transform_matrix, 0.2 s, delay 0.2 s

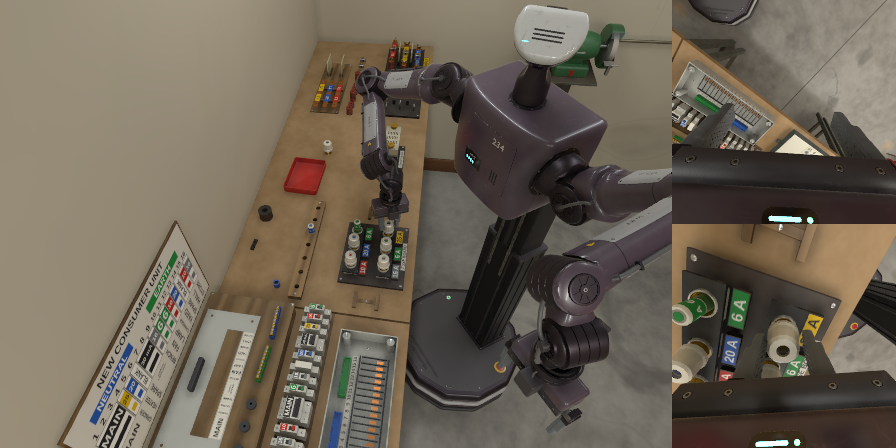R 259 -211 83, 0 0 -100, -98 22 0, 41. L 403 481 470, 0 0 -100, 0 100 0, 110. Base. Camera 771 594 1249, -24 -59 -77, -90 43 -5
right matrix: -0.218 -0.976 0.003 0.259 -0.976 0.218 0.002 -0.211 -0.002 -0.002 -1.000 0.083; gripper: 0.041
left matrix: -1.000 0.001 -0.002 0.403 0.001 1.000 -0.002 0.481 0.002 -0.002 -1.000 0.470; gripper: 0.110
base: 0.000 0.000 0.000

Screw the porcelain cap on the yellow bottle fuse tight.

right matrix: 0.630 -0.777 -0.002 0.259 -0.777 -0.630 0.001 -0.211 -0.002 0.001 -1.000 0.083
left matrix: -1.000 0.001 -0.001 0.403 0.001 1.000 -0.002 0.481 0.001 -0.002 -1.000 0.470
